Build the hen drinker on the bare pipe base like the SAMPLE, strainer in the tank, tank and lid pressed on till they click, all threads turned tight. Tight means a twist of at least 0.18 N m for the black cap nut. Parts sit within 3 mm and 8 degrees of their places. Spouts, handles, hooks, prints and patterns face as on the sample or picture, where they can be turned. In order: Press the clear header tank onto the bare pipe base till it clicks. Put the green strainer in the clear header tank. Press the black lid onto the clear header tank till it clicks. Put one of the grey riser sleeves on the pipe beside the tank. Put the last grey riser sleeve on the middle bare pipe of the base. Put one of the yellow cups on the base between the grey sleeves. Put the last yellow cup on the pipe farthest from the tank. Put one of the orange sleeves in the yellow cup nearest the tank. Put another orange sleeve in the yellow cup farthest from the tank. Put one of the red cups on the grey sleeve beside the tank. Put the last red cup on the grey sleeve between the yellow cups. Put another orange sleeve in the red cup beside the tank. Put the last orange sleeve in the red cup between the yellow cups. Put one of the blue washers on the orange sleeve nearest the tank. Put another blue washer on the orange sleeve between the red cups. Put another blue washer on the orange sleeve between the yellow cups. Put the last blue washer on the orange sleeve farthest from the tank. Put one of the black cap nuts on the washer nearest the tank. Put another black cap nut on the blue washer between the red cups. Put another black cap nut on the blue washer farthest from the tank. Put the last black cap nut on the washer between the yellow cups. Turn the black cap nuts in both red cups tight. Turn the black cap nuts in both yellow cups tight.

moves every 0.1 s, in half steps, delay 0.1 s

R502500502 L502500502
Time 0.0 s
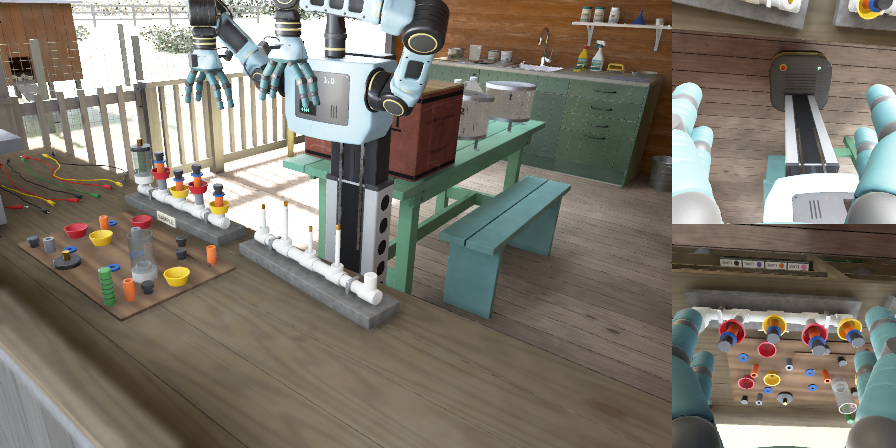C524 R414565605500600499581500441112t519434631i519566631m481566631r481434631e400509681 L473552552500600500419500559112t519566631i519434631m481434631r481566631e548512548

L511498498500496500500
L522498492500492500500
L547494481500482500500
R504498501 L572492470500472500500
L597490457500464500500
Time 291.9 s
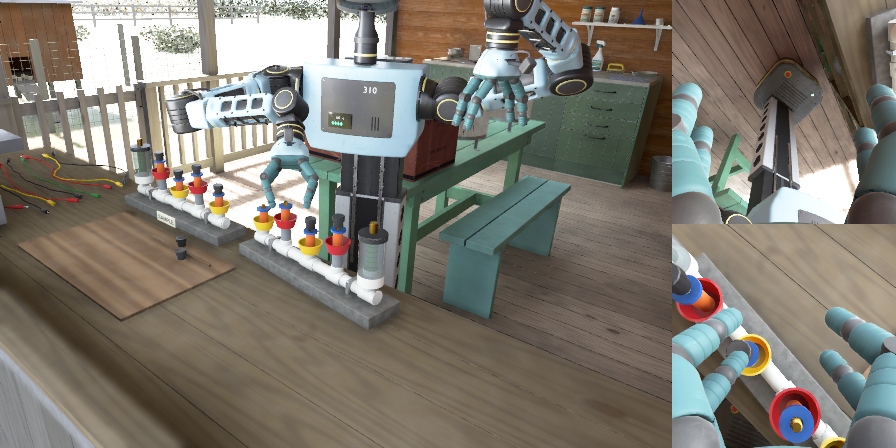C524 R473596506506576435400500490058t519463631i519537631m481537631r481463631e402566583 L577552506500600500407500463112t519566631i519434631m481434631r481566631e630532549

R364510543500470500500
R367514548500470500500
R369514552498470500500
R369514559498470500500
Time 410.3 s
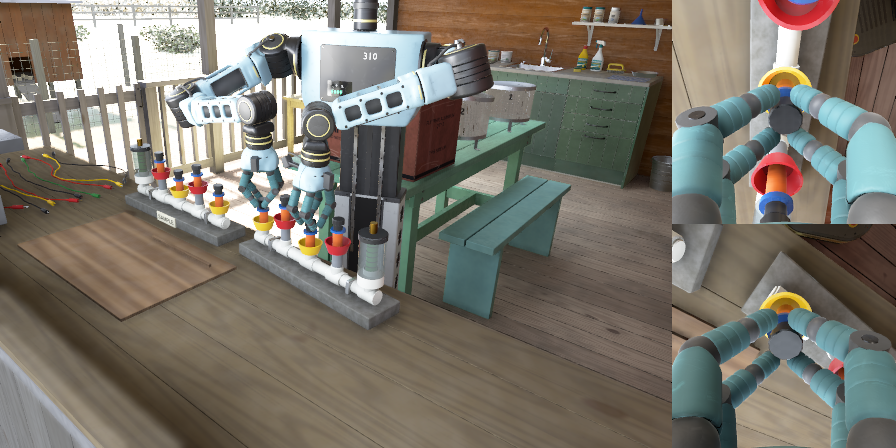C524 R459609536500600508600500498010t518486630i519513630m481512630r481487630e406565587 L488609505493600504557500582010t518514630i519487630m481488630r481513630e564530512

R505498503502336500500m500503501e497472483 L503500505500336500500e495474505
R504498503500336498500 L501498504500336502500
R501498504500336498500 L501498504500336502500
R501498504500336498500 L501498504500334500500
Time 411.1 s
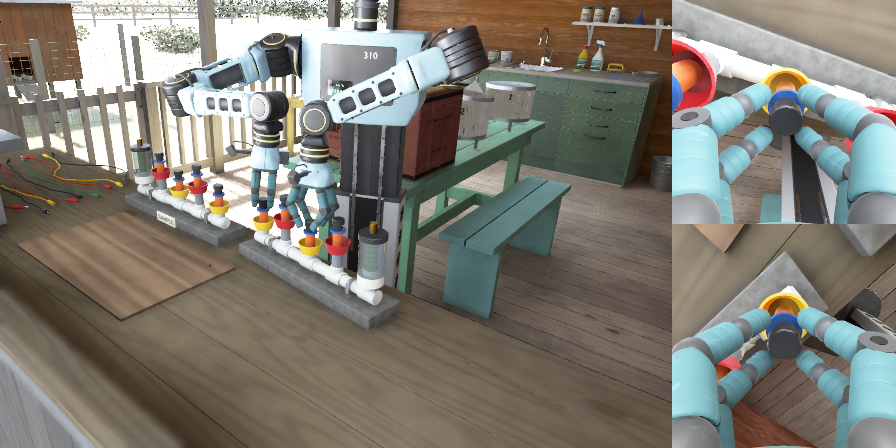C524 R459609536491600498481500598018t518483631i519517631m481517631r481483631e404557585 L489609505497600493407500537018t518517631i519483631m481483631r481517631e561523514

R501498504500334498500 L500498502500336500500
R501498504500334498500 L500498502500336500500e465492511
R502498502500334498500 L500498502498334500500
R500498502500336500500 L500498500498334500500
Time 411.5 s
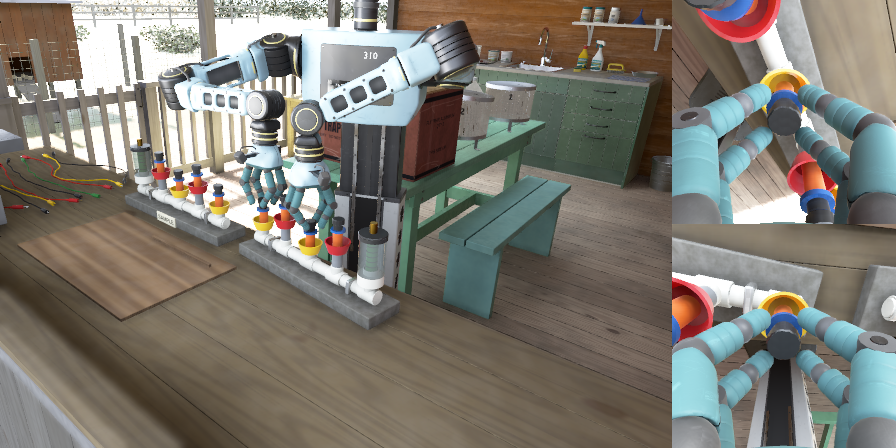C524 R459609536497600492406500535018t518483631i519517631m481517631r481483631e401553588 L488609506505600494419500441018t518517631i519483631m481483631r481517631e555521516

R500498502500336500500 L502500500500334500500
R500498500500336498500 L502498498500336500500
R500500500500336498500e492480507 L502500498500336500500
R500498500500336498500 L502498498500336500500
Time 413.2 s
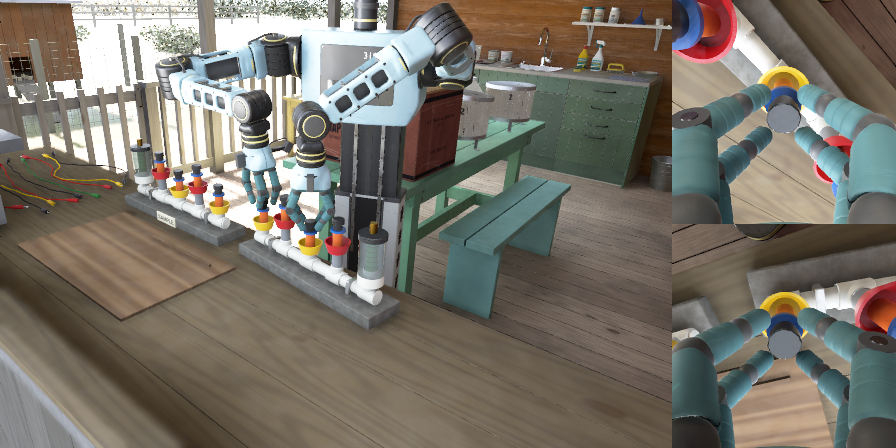C524 R459609536507600505557500418018t518483631i519517631m481517631r481483631e400548587 L488609505500600508600500502018t518517631i519483631m481483631r481517631e552514518

Rt500505500i500495500m500494500r500505500 Lt500495500i500505500m500504500r500496500
R502498500500506500500t500506500i500495500m500494500r500505500 L502498502500504500500t500495500i500505500m500504500r500496500
Rt500506500i500495500m500494500r500505500 L502498500500504500500t500495500i500505500m500504500r500496500
R502498502500504500500t500505500i500495500m500494500r500505500 L502498500500504500500t500495500i500505500m500504500r500496500
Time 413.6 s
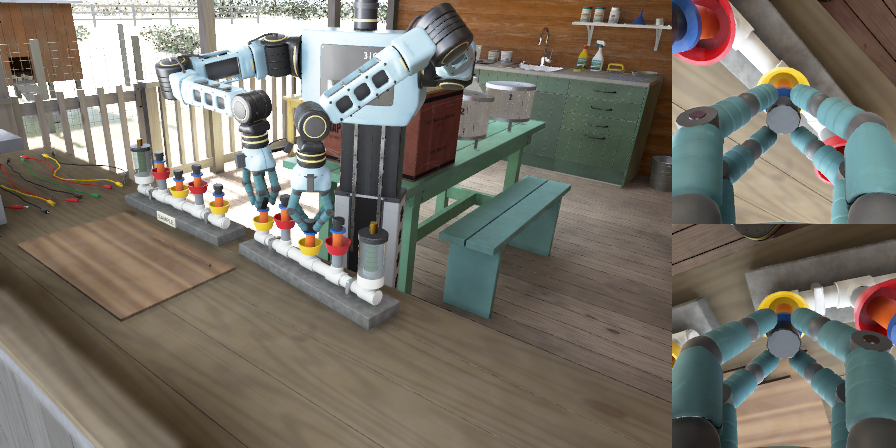C524 R459609536507600504555500416007t518489631i519512631m481511631r481489631e400548587 L488609505500600508600500500007t518511631i519488631m481487631r481513631e552514518

R502500502500504500500t500505500i500495500m500495500r500505500 L502500500500504500500t500494500i500505500m500504500r500496500
R502500500500506500500i500495500r500504500 L502500500500506500500i500505499m500504500r500496500
R502500500500506500500t500511495i500485493m500484492r500515493 L502500500500506500500i500505499m500504500r500496500
R502500500500516500500t500519489i500473484m500472482r500527483 L502498500500516500500m500504500r500496500
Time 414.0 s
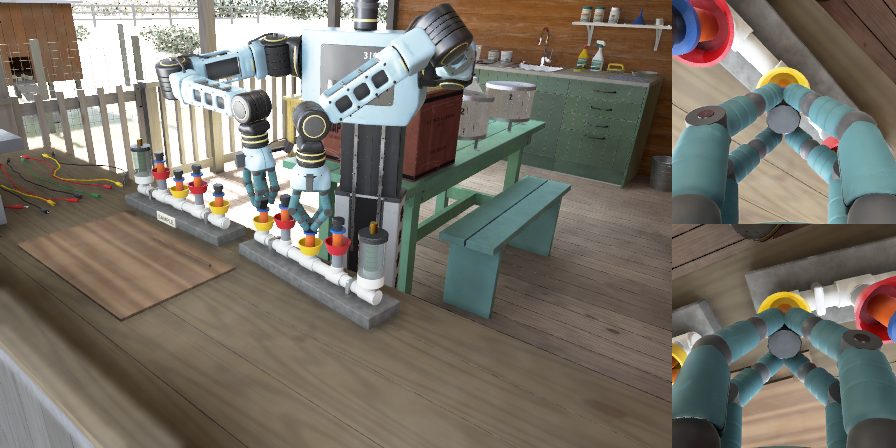C524 R459609536508600505553500415000t518493632i519508632m481507632r481493632e400548587 L488609505500600509600500498000t518507632i519492632m481492631r481508631e552515518

R502500500500556502500t500521488i500471481m500469480r500530481 L502498500500556500500t500486493i500520490m500517491r500483491
R502498502500600502500t500524485i500467476m500465474r500534475e493498513 L502500500500602500500t500475483i500536474m500533476r500467476
R502498502500636502500 L502500500500636500500t500471479i500541466m500538468r500462468
R502498502500654500500t500526482i500464471m500462469r500537470 L500500500500654502500t500469476i500543460m500540463r500460463
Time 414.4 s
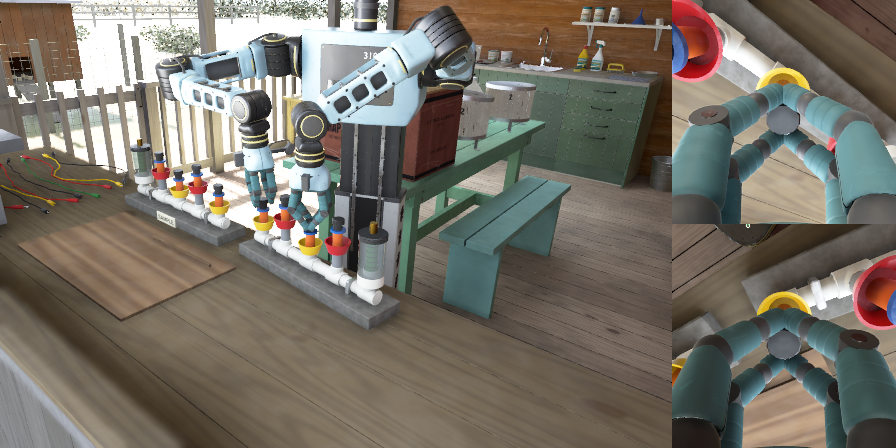C524 R459609536508600503531500405000t519495631i519505631m481505631r481495631e400548588 L488609505502600508596500474000t519504631i519494631m481495630r481505630e552516518

R502498502500660500500t500528480i500461466m500460465r500539466 L500498502500660502500
R501498504500664500500t500530477i500458461m500457459r500542460 L502498502498662502500t500471478
R504500503500664502500 L502498502498662500500
R504500503500664502500m500457460r500542461 L502498502498664500500
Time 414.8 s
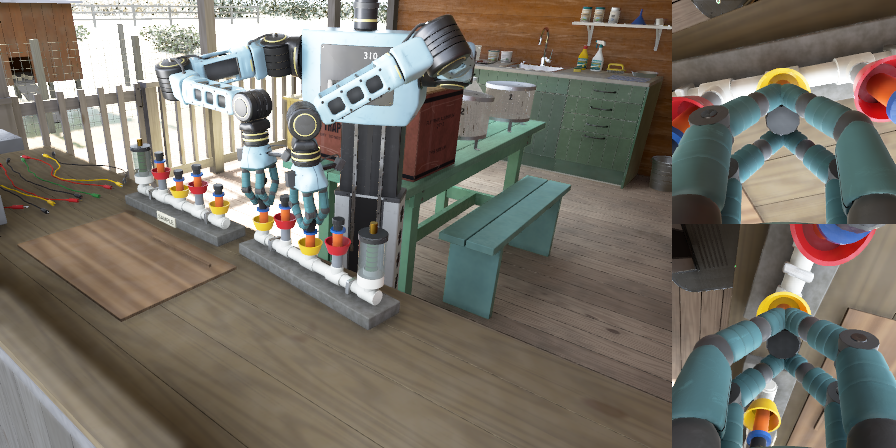C524 R459609536507600496449500414000t519496630i519505631m481504631r481495631e399549590 L488609505507600504544501410000t519503630i519494631m481495630r481505630e552520517

R504498503498664502500 L504498503498664500500t499471478e507502497
R504498503498664502500 L504498503500664500500
R504498501498664502500 L504498503500662500500
R504500501500664502500e513514478 L505498503500662500500
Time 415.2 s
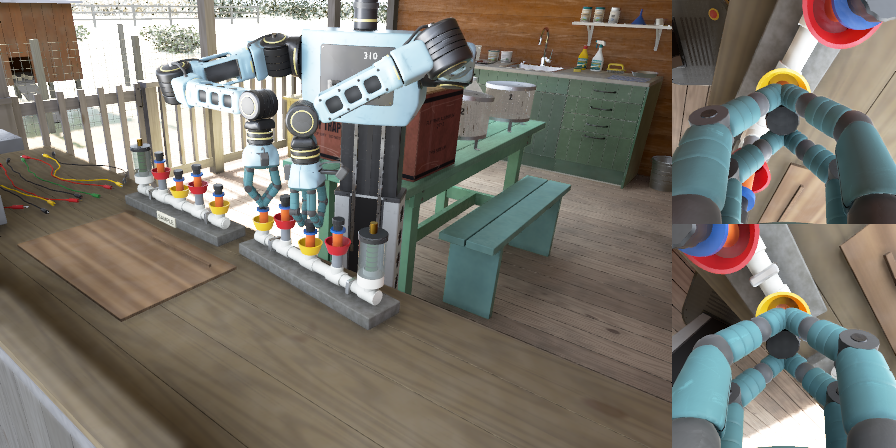C524 R459609536500600491400500496000t519496630i519505631m481504631r481495631e400552590 L488609505507600496448500415000t519503630i519494631m481495630r481505630e553521516

R504500501500664502500 L505498503500664500500
R504498499500664502500 L506498501500664500500
R504498499500664502500 L506498501500664500500
R502500498500664502500 L506498501500664502500
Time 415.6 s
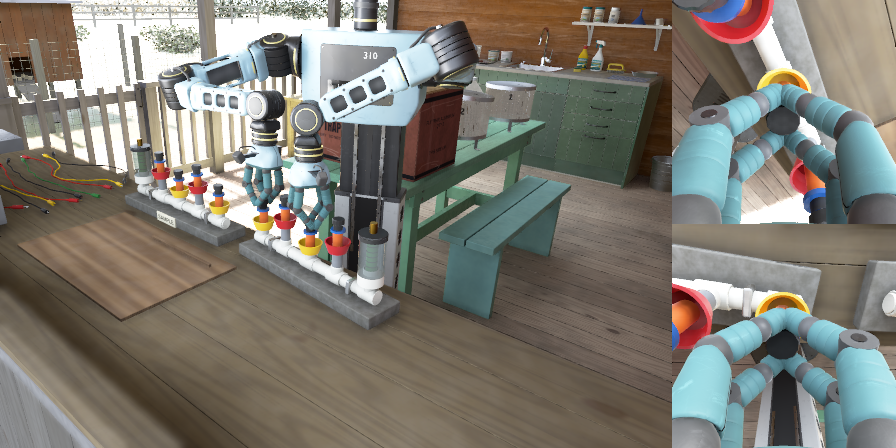C524 R459609536494600494426500568000t519496630i519505631m481504631r481495631e402554587 L488610506502600492403500476000t519503630i519494631m481496630r481505630e556522515

R502500498500664502500 L506498499500664502500e533514490
R502500498500664502500 L506498499500662502500
R502498498500664502500 L504498499500662502500
R500498500500664502500 L504500499500662502500
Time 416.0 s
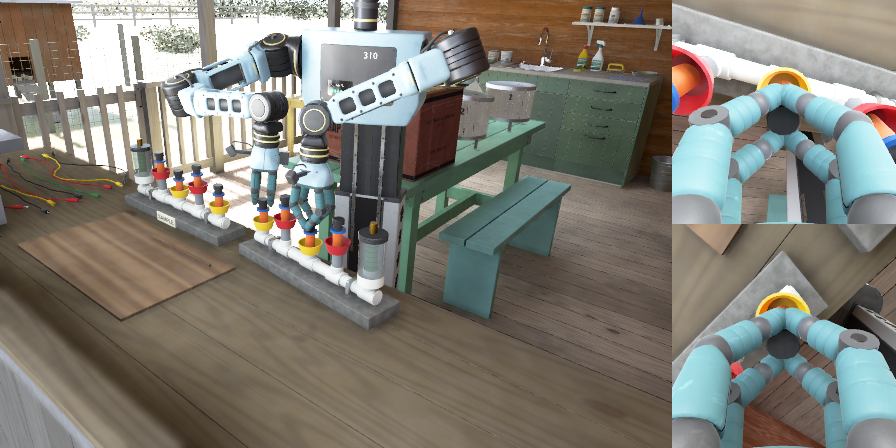C524 R459609536492600501507500600000t519497630i519505631m481504631r481495631e405558584 L488610506495600494420500560000t519503630i519494631m481496630r481505630e561524513

R500498500500664502500 L504498499500664502500e513520495
R500500500500664502500 L504498499500664500500
R500500500500664502500 L502498498500664500500
R500500502500662502500 L502498498500664500500
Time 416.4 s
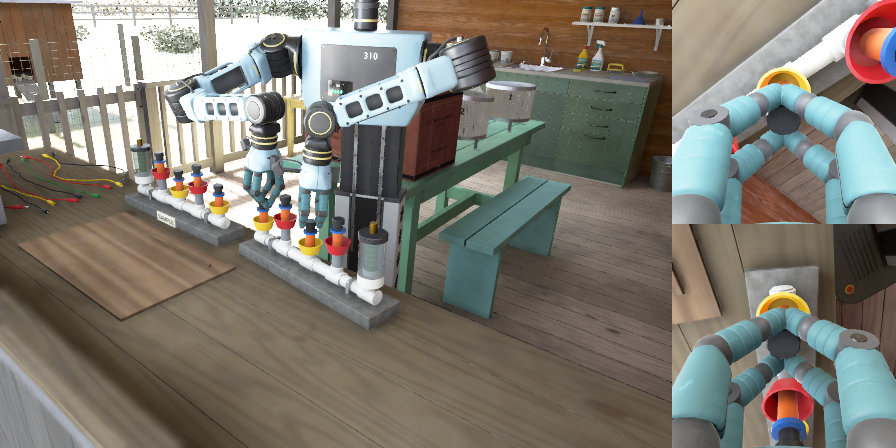C524 R459609536495600507582500557000t519497630i519505631m481504631r481495631e406562585 L488610506492600500497500600000t519503630i519494631m481496630r481505630e564527512

R500498502500662502500 L502500498500662502500
R500500502500656500500e496512522 L502500498500654502500
R500500502500614500500 L502498498500614502500
R500498502500566500500 L502498498500566500500
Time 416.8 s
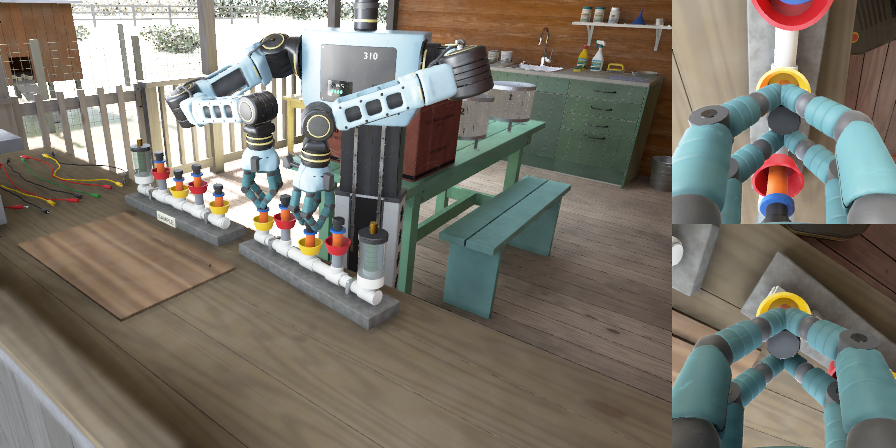C524 R459610536503600507593500464000t519496630i519505631m481504631r481495631e406565588 L488610505495600507581500559000t519503630i519494631m481496630r481505630e564532512

hold
hold
hold
hold
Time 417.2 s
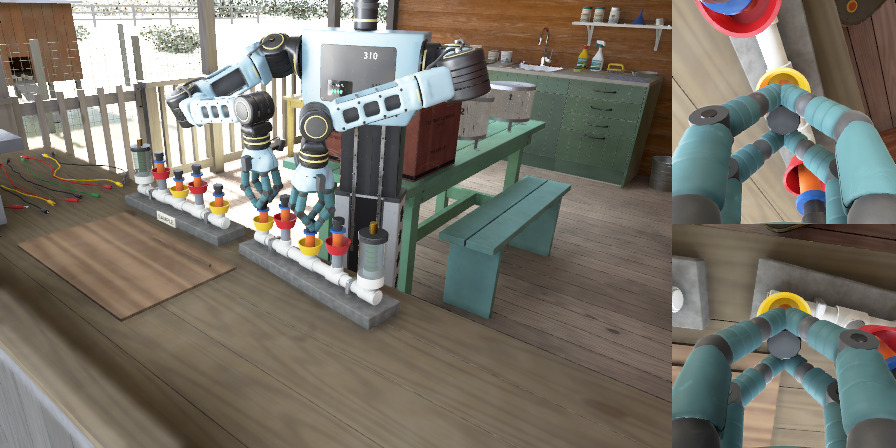C524 R459610536505600507585500447000t519497630i519505631m481504631r481495631e406565589 L488610505496600507591500542000t519503630i519494631m481496630r481505630e563532512

R502498502500498500500t500529478i500459462m500458460 L502498500500496500500m500539464r500461464
R502500500500486500500t500521486i500468475m500467474r500532475 L502498500500486500500t500480486i500534474m500530477r500469477
R502500500500446500500t500502496i500490492m500491492r500509492 L502498500500444500500t500498496i500511492m500508494r500492494
R502498500500398500500t500488501i500509500m500510500r500490500 L504498501500396500500t500512501i500492500m500490501r500510501e508484500
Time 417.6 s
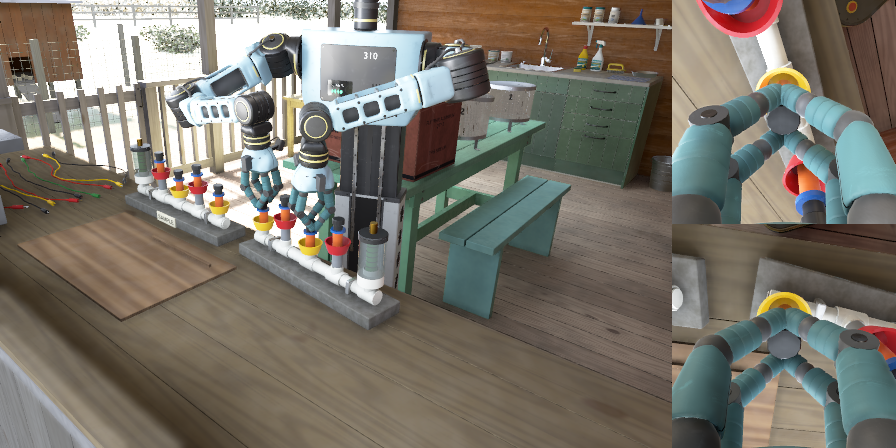C524 R459610536504600507589500454000t519496630i519506630m481505631r481495631e406565588 L488610505496600507588500548000t519504630i519494631m481495630r481505630e563532512

R504498501500362500500t500487501i500511500m500512500r500488500 L504498501500360500500t500513501i500488500m500488501r500512501
R504498501502344500500i500511502 L504498501502342500500
R505498503502338500500i500508501m500507501 L504498503502336502500i500491501
R504498503502336500500i500503501r500497501 L503498505500336502500i500497500e497474504
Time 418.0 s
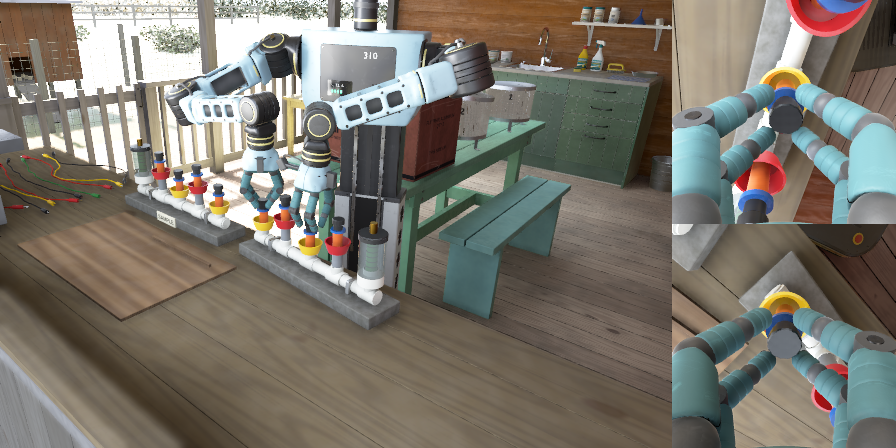C524 R459610536497600508595500530017t519483631i519516631m481516631r481484631e406563585 L489610505492600502527500596017t519517631i519484631m481484631r481516631e565529512

R504498503500336500500i500501500 L503498507500336500500i500499500
R503498505500336498500 L501498504500336500500
R501498504500336498500 L501500504500334500500
R501498504500336500500 L501500504500334500500e472480508
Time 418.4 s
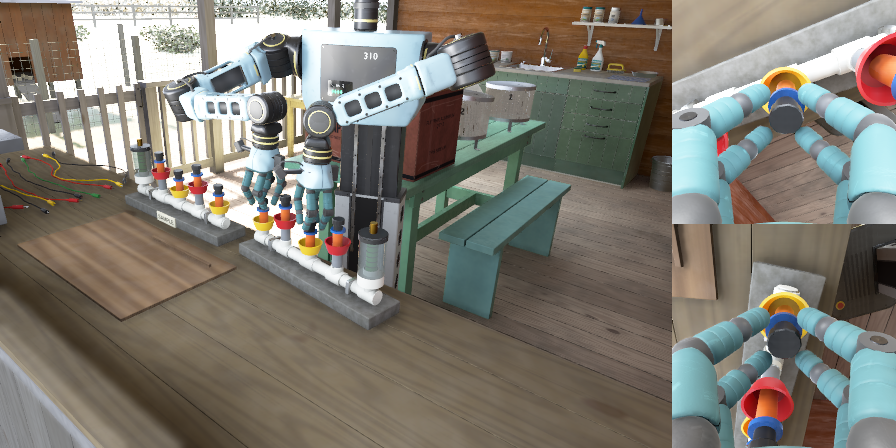C524 R459610536492600504546500589018t519483631i519517631m481517631r481483631e406560584 L489609505493600496451500587019t519517631i519483631m481483631r481517631e564526513

R501500504500336500500 L499500504500334500500
R502500502500336500500 L500498502500334500500
R502500502500336500500 L500498502500336500500
R502498502500334500500 L502498502500336500500
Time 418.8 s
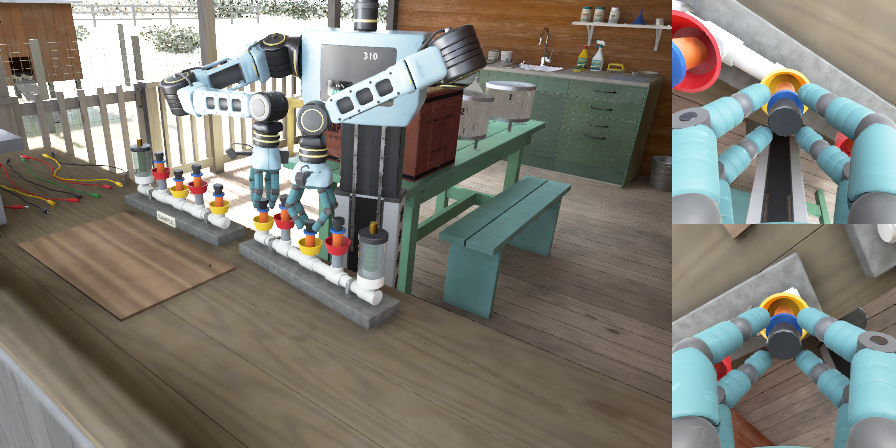C524 R459610536492600496460500591018t519483631i519517631m481517631r481483631e404557585 L488610505499600492401500516019t519517631i519483631m481483631r481517631e559523514

R499498504500334500500e482470519 L502498500500336500500e467490510
R501498504500336498500 L500498500500336500500
R500498502500336498500 L500498500500334500500
R500498502500336498500 L500500500500334500500
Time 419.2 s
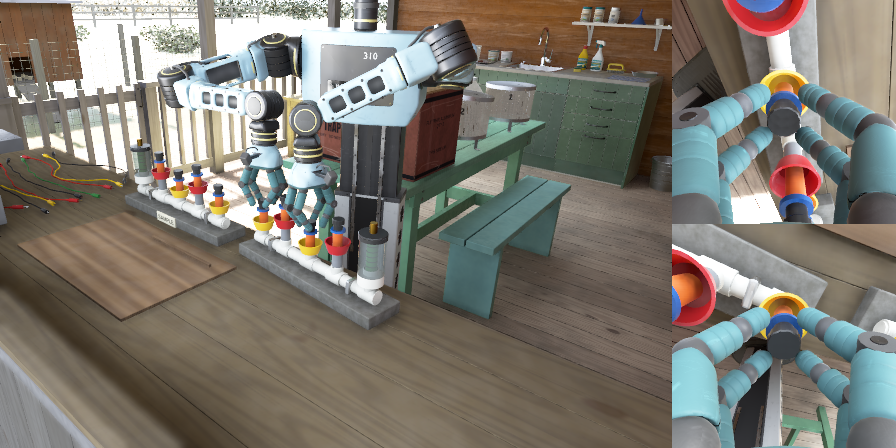C524 R459610536498600491403500525018t519483631i519517631m481517631r481483631e401553588 L488610505505600494426500433019t519517631i519483631m481483631r481517631e555521515

R500498500500336500500 L502498500500336500500
R500498500500336500500 L502498500500336500500
R502500500500334500500 L504498501500336498500
R502498500500334498500 L502498498500336498500e491490506
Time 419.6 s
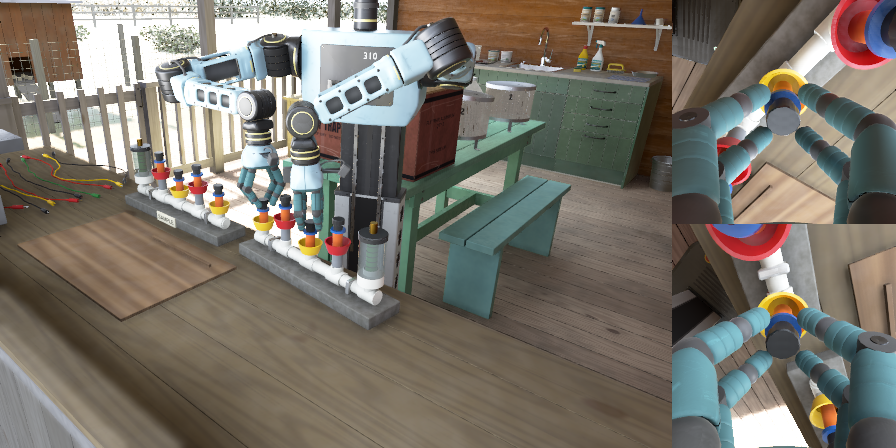C524 R459610536505600493420500440018t519483631i519517631m481517631r481483631e399550591 L488610505508600501506500400019t519517631i519483631m481483631r481517631e552521516

R502498500500334498500 L502500500500336500500
R502498500500336498500 L504500499500336500500
R502498500500336498500e509490477 L504498501500336500500
R502498498500344498500 L506498501502344500500
